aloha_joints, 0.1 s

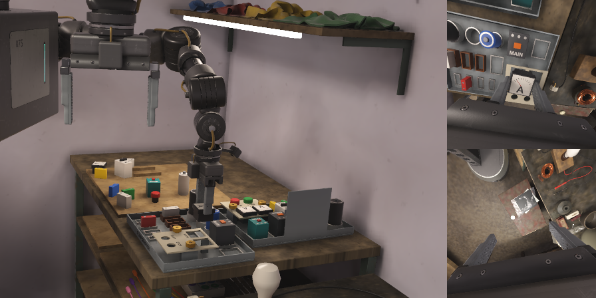R joints 154 46 -147 96 -83 38 -164, 460 -478 448, 0 0 -100, 97 26 0, 110. L joints 93 2 -113 77 -68 9 13, 553 48 127, -1 0 -100, 46 -89 0, 45. Torso joints 840. Camera 699 -1308 628, -8 97 -25, 99 9 7
[1.624, 0.034, -1.975, 1.339, -1.191, 0.149, 0.223, 0.41, 2.680, 0.799, -2.572, 1.680, -1.445, 0.662, -2.856, 1.00, 0.840]

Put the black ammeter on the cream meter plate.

[1.562, -0.075, -1.995, 1.176, -1.168, 0.153, 0.219, 0.30, 2.681, 0.800, -2.571, 1.683, -1.445, 0.663, -2.854, 1.00, 0.840]
